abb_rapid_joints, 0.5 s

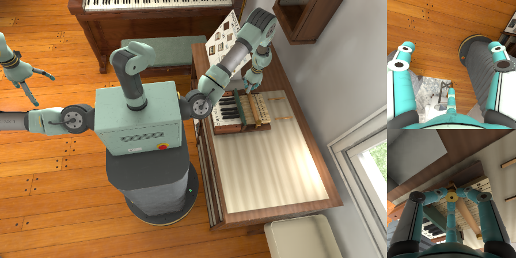R joints 138 42 142 100 -4 27 -93, 311 -590 97, 0 0 -100, -88 -48 0, 20, tips 0 -18 145, 15 10 145, -16 8 145. L joints 129 89 -100 123 -135 151 -76, 289 453 300, 0 0 -100, 64 -77 0, 142, tips 0 82 147, 71 -41 147, -71 -41 147. Torso joints 335. Base. Camera -415 -82 1082, 46 -13 -88, -18 -98 5
T_ROB_R: MoveAbsJ [138.0,41.6,141.8,100.2,-3.6,27.1,-92.7], vmax, fine, tool0;
T_ROB_R: g_MoveTo 20.0;
T_ROB_R: Set_thumb [0.0,-17.6,145.5];
T_ROB_R: Set_index [15.3,9.9,145.2];
T_ROB_R: Set_middle [-16.1,8.5,145.3];
T_ROB_L: MoveAbsJ [128.7,89.4,-99.5,122.7,-135.4,150.9,-75.5], vmax, fine, tool0;
T_ROB_L: g_MoveTo 142.1;
T_ROB_L: Set_thumb [0.0,82.0,146.6];
T_ROB_L: Set_index [71.1,-41.0,146.5];
T_ROB_L: Set_middle [-71.1,-41.0,146.5];
Set_torso [335.4];
Set_base [0.0,0.0,0.0];

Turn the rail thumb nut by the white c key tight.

T_ROB_R: MoveAbsJ [135.3,38.7,139.5,100.6,9.5,27.5,-75.8], vmax, fine, tool0;
T_ROB_R: g_MoveTo 5.4;
T_ROB_R: Set_thumb [0.0,2.3,134.1];
T_ROB_R: Set_index [-9.2,-5.4,128.3];
T_ROB_R: Set_middle [9.9,-5.3,127.4];
Set_base [-0.1,0.0,0.0];
